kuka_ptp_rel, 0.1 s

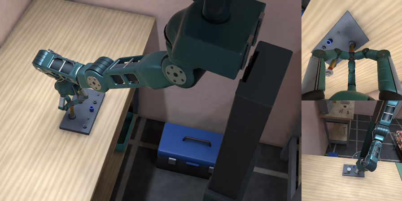R joints 8 47 32 -25 -110 -41, 536 -109 90, 0 0 -100, 86 51 0, 14, tips 0 -15 135, 13 7 135, -13 8 135. Torso joints 779. Base. Camera -150 828 1432, 24 -61 -75, -91 -42 5

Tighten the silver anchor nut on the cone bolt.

PTP_REL {A1 -0.19, A2 -0.60, A3 1.31, A4 -0.78, A5 -0.09, A6 -1.50}
GRIP(10.7)
SET_thumb({thumb_x 0.0, thumb_y -2.5, thumb_z 1.1})
SET_index({index_x 3.5, index_y 1.5, index_z 2.1})
SET_middle({middle_x -3.5, middle_y 1.5, middle_z 2.1})
